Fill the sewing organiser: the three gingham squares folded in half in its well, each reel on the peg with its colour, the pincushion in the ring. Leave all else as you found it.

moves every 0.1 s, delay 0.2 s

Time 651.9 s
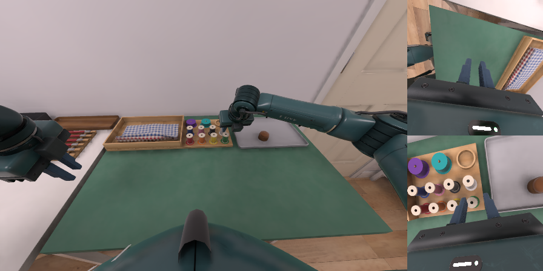C541 R526588364496587550600500509036e594545305 L417572300500599514496485599018e363535242

R534501504500501500500
R534502505500502500500
R533503505
R533504505
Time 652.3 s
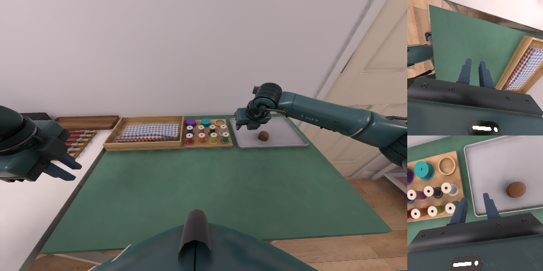C541 R541587366496587550600500507036e604545298 L417572300500599515496485599018e363535242

R533505506500501499500
R533505506
R530505505500501500500
R527505504e511498487
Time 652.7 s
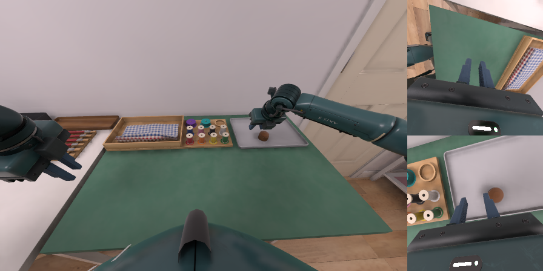C541 R556589369498587550600500505036e611546291 L417572300500599515496485599018e363535242

R521503503e508495491
R515502502e505498494
R507501502
hold
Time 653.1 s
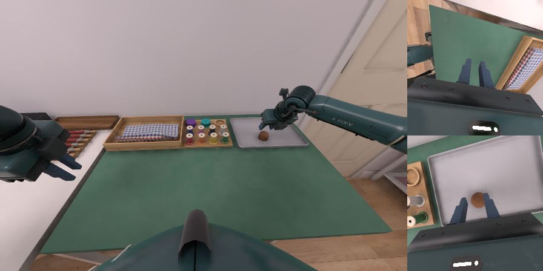C541 R567591370498587550600500505036e616544286 L417572300500599514496486599018e363535242

R500500500
hold
R500501500500500500523
R500502500
R500504500
